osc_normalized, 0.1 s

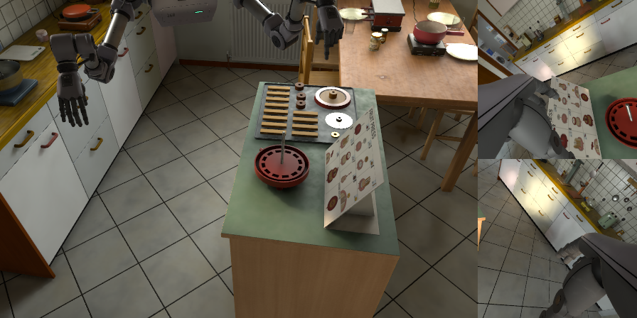R 592 -425 1182, 0 0 -100, 100 0 0, 96, tips 15 -12 123, 26 105 124, 5 106 125, -16 106 122, -40 102 103. L 593 424 1295, 0 0 -100, -100 0 0, 71, tips 15 12 123, 26 -104 124, 5 -43 75, -11 -40 66, -27 -38 60. Base. Camera 1758 -133 1929, -72 15 -67, 23 97 -3

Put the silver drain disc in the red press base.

[0.000, 0.000, 0.000, 0.000, 0.000, 0.000, -1.00, 0.000, 0.000, 0.000, 0.000, 0.000, 0.000, 0.000, 0.000, 0.000, 0.000, 0.000, 0.000, 0.000, 0.000, 0.000, 0.000, 0.000, 0.000, 0.000, 0.000, 0.000, -0.48, 0.000, 0.000, 0.000, 0.000, 0.000, 0.000, 0.000, 0.000, 0.000, 0.000, 0.000, 0.000, 0.000, 0.000, 0.000, -0.015, -0.058, 0.027]
